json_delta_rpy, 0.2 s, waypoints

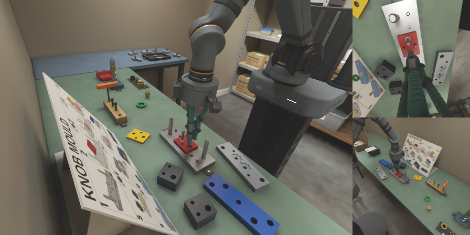R 505 -13 896, 0 0 -100, -87 -49 0, 8. Base. Camera 833 315 1266, -52 -66 -55, -81 58 7

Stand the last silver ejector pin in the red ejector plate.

{"arm": {"position": {"x": 0.0, "y": 0.0, "z": -3.0}, "rotation": {"roll": 0.3, "pitch": 0.5, "yaw": 0.4}, "grip": 0.00}}
